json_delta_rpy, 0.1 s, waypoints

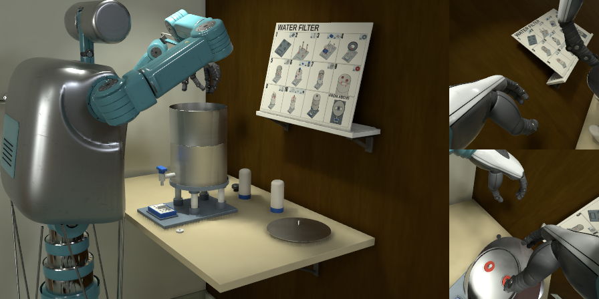R 469 44 415, -14 0 -99, 99 4 -14, 83, tips 15 -2 125, 24 94 127, 6 97 125. L 599 183 413, 43 -25 -87, -75 43 -50, 46, tips 15 -16 124, 24 -77 125, 6 -78 126. Base. Camera -395 -1467 618, 53 82 -23, 84 -54 1

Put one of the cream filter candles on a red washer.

{"right": {"position": {"x": 36.9, "y": -60.4, "z": 4.4}, "rotation": {"roll": -0.3, "pitch": 0.4, "yaw": -0.6}, "grip": 0.64, "thumb": {"thumb_x": 0.2, "thumb_y": 12.1, "thumb_z": 0.0}, "index": {"index_x": 0.0, "index_y": -7.3, "index_z": -1.5}, "middle": {"middle_x": 0.0, "middle_y": -13.4, "middle_z": 0.0}}, "left": {"position": {"x": 0.0, "y": -0.8, "z": -0.7}, "rotation": {"roll": 0.0, "pitch": 0.2, "yaw": 0.1}, "grip": 0.49, "thumb": {"thumb_x": -0.2, "thumb_y": -0.3, "thumb_z": 0.0}, "index": {"index_x": 0.0, "index_y": 0.7, "index_z": 0.1}}, "base": {"forward": 0.7, "left": -0.1, "turn_left": 0.0}}
